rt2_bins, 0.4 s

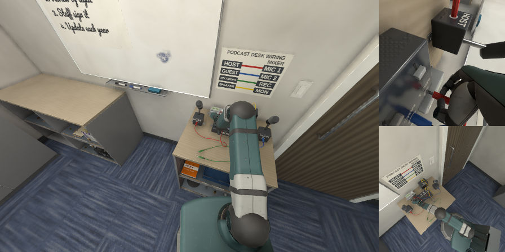R 779 -89 80, 63 -63 -45, 71 71 0, 1, tips 16 35 106, 19 57 109, 6 45 63. Base. Camera 18 172 790, 68 -1 -74, -2 -100 0

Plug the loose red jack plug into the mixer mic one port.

0 128 128 115 129 127 128 255 129 134 122 130 123 122 128 128 128 128 128 128
